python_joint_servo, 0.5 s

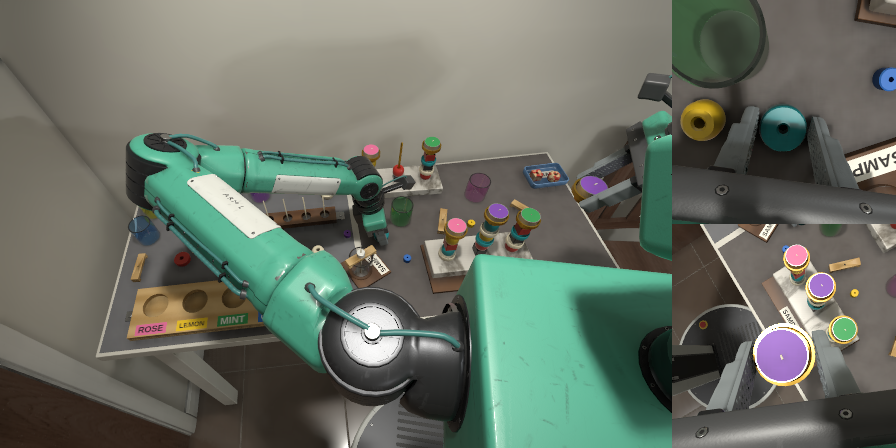R joints 125 46 -98 135 -63 56 5, 369 -54 338, 7 49 -87, 99 -13 0, 46. L joints 96 60 -123 119 83 -50 161, 477 252 17, 5 -25 -97, -98 -22 0, 41. Torso joints 634. Base. Camera -59 250 788, 57 13 -81, 15 -99 -4
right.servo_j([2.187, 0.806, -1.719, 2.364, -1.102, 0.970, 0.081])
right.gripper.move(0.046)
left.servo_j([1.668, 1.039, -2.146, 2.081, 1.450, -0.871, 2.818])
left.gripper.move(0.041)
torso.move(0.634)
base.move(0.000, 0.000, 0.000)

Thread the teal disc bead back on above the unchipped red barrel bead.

right.gripper.move(0.033)
left.servo_j([1.699, 1.055, -2.128, 2.102, 1.481, -0.908, 2.812])
left.gripper.move(0.024)
